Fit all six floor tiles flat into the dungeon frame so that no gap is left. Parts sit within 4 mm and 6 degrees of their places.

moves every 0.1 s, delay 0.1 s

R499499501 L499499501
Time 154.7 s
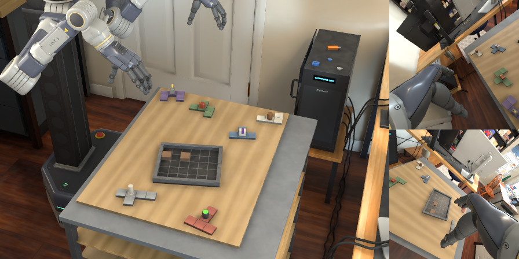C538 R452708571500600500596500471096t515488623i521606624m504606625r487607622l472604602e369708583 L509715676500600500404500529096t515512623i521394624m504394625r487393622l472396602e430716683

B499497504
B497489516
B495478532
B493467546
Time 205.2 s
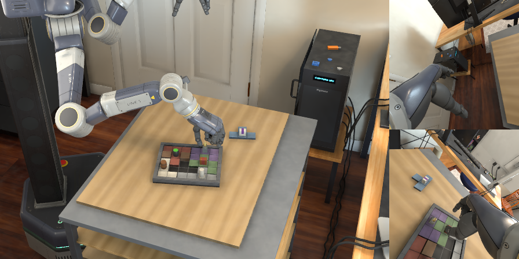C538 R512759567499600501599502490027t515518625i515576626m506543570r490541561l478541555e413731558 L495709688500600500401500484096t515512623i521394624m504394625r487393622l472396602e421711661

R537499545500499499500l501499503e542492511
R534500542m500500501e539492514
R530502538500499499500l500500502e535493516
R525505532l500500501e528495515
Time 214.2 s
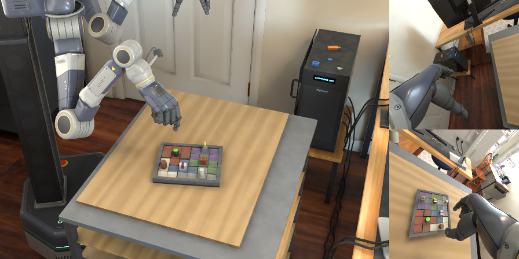C538 R477737561500600500582500443034t515513625i515581626m506544574r490541566l479539560e406745571 L496709688500600500401500484096t515512623i521394624m504394625r487393622l472396602e422711661

done
